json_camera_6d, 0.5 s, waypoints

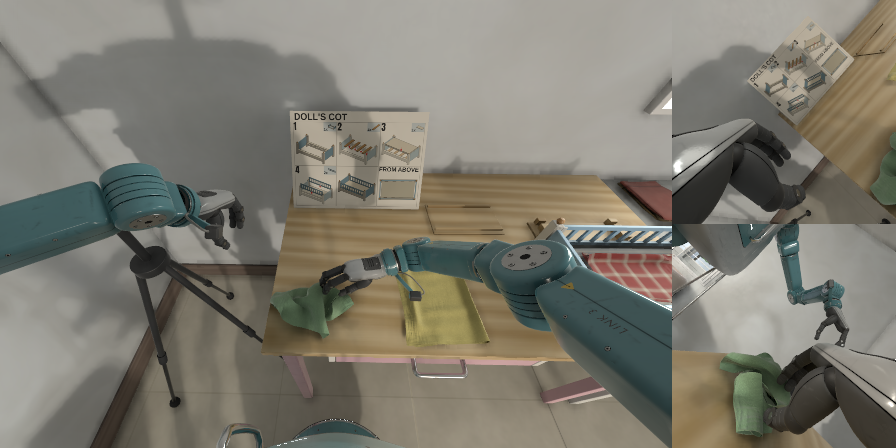R -3 164 653, -63 59 50, -76 -32 -57, 36, tips 15 21 125, 21 72 125, 4 73 125. L -218 19 551, 0 66 75, -17 74 -65, 40, tips 15 -19 124, 21 -75 126, 4 -74 126. Base. Head 0 49. Camera 1419, 0 -66 -75
{"right": {"position": [-0.003, 0.164, 0.653], "rotation": [0.176, 0.737, -0.653, -0.757, -0.323, -0.568], "gripper": 0.036, "thumb": [0.015, 0.021, 0.125], "index": [0.021, 0.072, 0.125], "middle": [0.004, 0.073, 0.125]}, "left": {"position": [-0.218, 0.019, 0.551], "rotation": [0.986, 0.125, -0.113, -0.168, 0.743, -0.648], "gripper": 0.040, "thumb": [0.015, -0.019, 0.124], "index": [0.021, -0.075, 0.126], "middle": [0.004, -0.074, 0.126]}, "base": [0.000, 0.000, 0.000], "head": [-0.001, 0.849]}

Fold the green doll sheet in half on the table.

{"right": {"position": [-0.007, 0.164, 0.654], "rotation": [0.175, 0.737, -0.653, -0.756, -0.324, -0.568], "gripper": 0.036, "thumb": [0.015, 0.021, 0.124], "index": [0.021, 0.072, 0.125], "middle": [0.004, 0.073, 0.125]}, "left": {"position": [-0.218, 0.019, 0.551], "rotation": [0.986, 0.125, -0.113, -0.168, 0.743, -0.648], "gripper": 0.040, "thumb": [0.015, -0.019, 0.124], "index": [0.021, -0.075, 0.126], "middle": [0.004, -0.074, 0.126]}, "base": [0.000, 0.000, 0.000], "head": [-0.001, 0.849]}
